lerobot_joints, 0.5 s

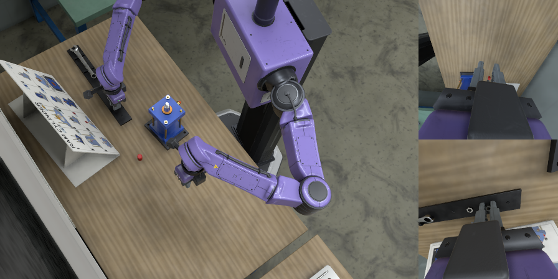R joints 67 34 90 89 -82 -92 -108, 505 -128 28, 0 0 -100, -21 98 0, 12. L joints 71 80 119 125 -44 -124 -173, 402 320 261, 0 0 -100, 98 17 0, 22. Torso joints 826. Base. Camera 667 755 1688, -24 -34 -91, -91 40 9
{"right_j1.pos": 66.7, "right_j2.pos": 34.3, "right_j3.pos": 90.4, "right_j4.pos": 89.1, "right_j5.pos": -81.8, "right_j6.pos": -92.1, "right_j7.pos": -108.0, "right_grip.pos": 13, "left_j1.pos": 70.6, "left_j2.pos": 80.4, "left_j3.pos": 118.9, "left_j4.pos": 125.2, "left_j5.pos": -43.9, "left_j6.pos": -124.1, "left_j7.pos": -172.5, "left_grip.pos": 23, "t1.pos": 826.1, "forward.pos": 0.0, "left.pos": 0.0, "turn_left.pos": 0.0}

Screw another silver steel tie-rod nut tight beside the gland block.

{"right_j1.pos": 77.8, "right_j2.pos": 38.1, "right_j3.pos": 93.1, "right_j4.pos": 98.9, "right_j5.pos": -66.9, "right_j6.pos": -105.2, "right_j7.pos": -98.4, "right_grip.pos": 0, "left_j1.pos": 70.6, "left_j2.pos": 80.4, "left_j3.pos": 118.9, "left_j4.pos": 125.2, "left_j5.pos": -43.9, "left_j6.pos": -124.1, "left_j7.pos": -172.5, "left_grip.pos": 23, "t1.pos": 826.1, "forward.pos": 0.0, "left.pos": 0.0, "turn_left.pos": 0.0}
